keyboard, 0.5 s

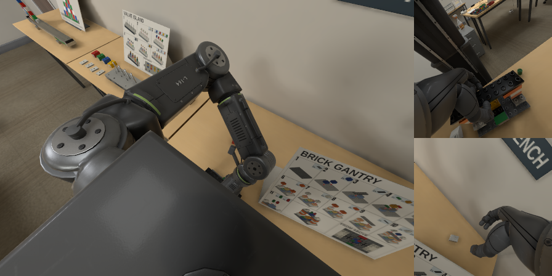R 524 295 111, 0 100 0, 46 0 89, 44, tips 13 11 104, 20 67 105, 6 67 105, -8 34 55, -18 33 50. L 54 540 96, -8 97 24, 65 -13 75, 17, tips 14 -19 91, 14 -58 91, 5 -38 53, -9 -35 47, -18 -35 43. Base. Camera 1421, 0 88 48, 100 0 0

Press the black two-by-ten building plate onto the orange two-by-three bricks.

L> f3 x16
